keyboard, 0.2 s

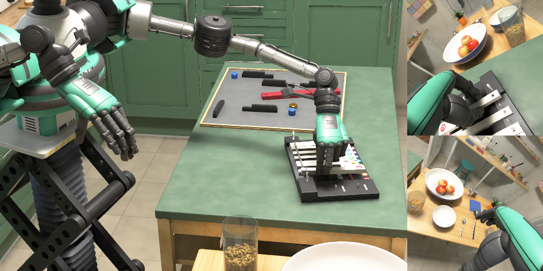R -207 576 1097, 1 100 0, 89 -1 -45, 96, tips 15 -12 123, 21 106 124, 4 106 125, -13 107 122, -28 104 102. L 256 859 1462, -6 100 -4, -3 4 100, 8, tips 15 -34 124, 23 -57 126, 7 -58 125, -10 -43 56, -22 -42 51. Base. Camera 915, -2 46 89, 100 4 0

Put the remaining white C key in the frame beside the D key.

L> a1 f6 x8
